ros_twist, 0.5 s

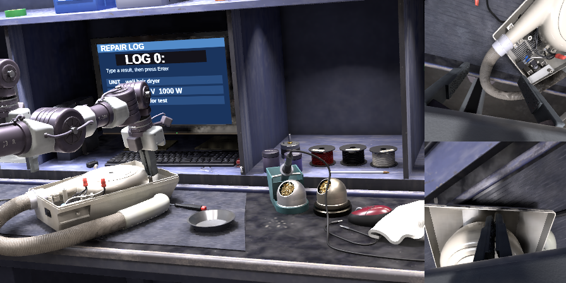R 754 -320 979, 15 -4 -99, -27 -96 0, 5. L 508 -80 1077, 0 0 -100, 0 -100 0, 104. Camera -830 -1183 1507, 89 38 -24, 37 -92 -10

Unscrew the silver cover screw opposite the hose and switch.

right_twist: {linear: {x: 0.001, y: -0.001, z: 0.000}, angular: {x: 0.00, y: 0.00, z: 0.00}}
right_gripper: {position: 0.020}
left_twist: {linear: {x: 0.000, y: 0.000, z: 0.000}, angular: {x: 0.00, y: 0.00, z: 0.00}}
left_gripper: {position: 0.104}
